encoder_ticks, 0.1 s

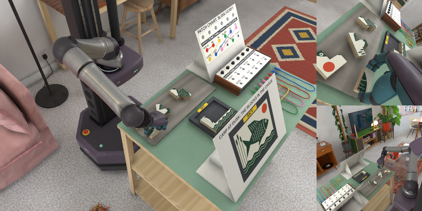R joints 65 55 63 80 -11 76 -98, 509 -144 810, 0 0 -100, 4 100 0, 55, tips 15 12 124, 24 81 125, 6 81 125, -10 40 59, -21 39 54. Torso joints 497. Base. Camera 955 -614 1725, -43 48 -76, 74 68 1
2789,2673,2761,2961,1926,2907,938,55,15,12,124,24,81,125,6,81,125,-10,40,59,-21,39,54,497,0,0,2048

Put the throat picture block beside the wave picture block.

2747,2657,2767,2955,1940,2898,979,40,16,25,123,23,74,125,6,75,124,-10,41,58,-21,40,53,497,0,0,2048
